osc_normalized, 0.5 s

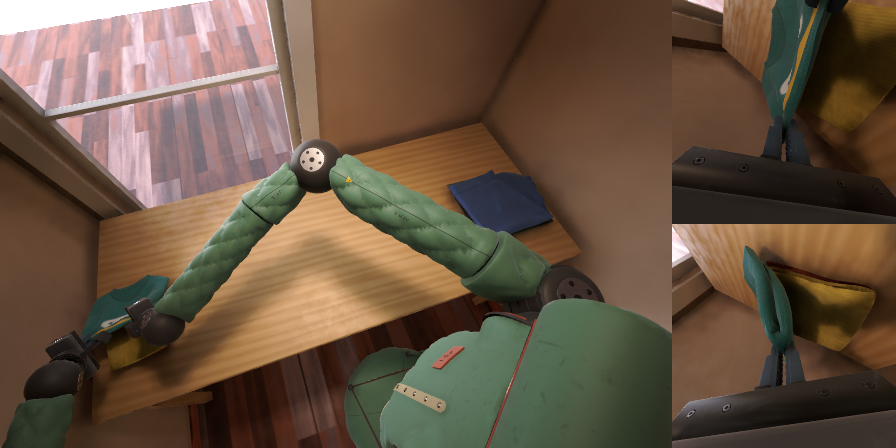R 793 408 149, 68 35 -65, -73 22 -64, 6. L 834 531 147, 65 -5 -76, -74 22 -64, 7. Base. Camera 284 154 1001, 33 -34 -88, -72 -69 0

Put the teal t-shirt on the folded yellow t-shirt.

[-0.131, 0.050, -0.202, -0.049, -0.096, 0.001, 0.88, -0.131, 0.052, -0.199, -0.044, -0.091, -0.004, 0.89, 0.000, 0.000, 0.000]
